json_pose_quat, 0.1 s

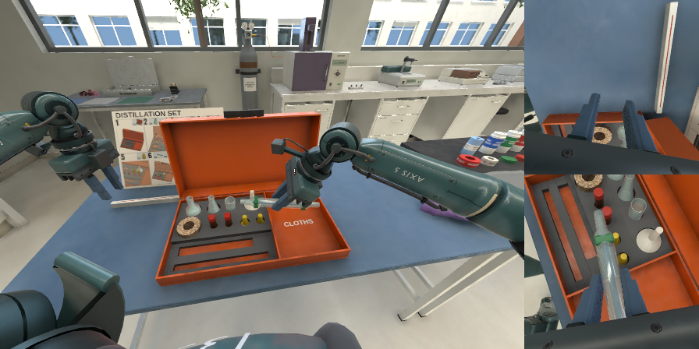R 431 105 151, -2 51 -86, 94 30 16, 23. L 311 521 163, 2 -7 -100, 98 21 0, 30. Base. Head 20 36. Camera 112 30 471, 76 28 -59, 34 -94 0
{"right": {"position": [0.431, 0.105, 0.151], "rotation": [0.161, -0.554, -0.789, -0.212], "gripper": 0.023}, "left": {"position": [0.311, 0.521, 0.163], "rotation": [0.028, 0.627, 0.778, -0.021], "gripper": 0.030}, "base": [0.000, 0.000, 0.000], "head": [0.347, 0.628]}

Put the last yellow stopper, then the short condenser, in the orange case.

{"right": {"position": [0.408, 0.138, 0.142], "rotation": [0.165, -0.537, -0.801, -0.209], "gripper": 0.018}, "left": {"position": [0.323, 0.540, 0.158], "rotation": [0.034, 0.589, 0.807, -0.027]}, "head": [0.346, 0.628]}
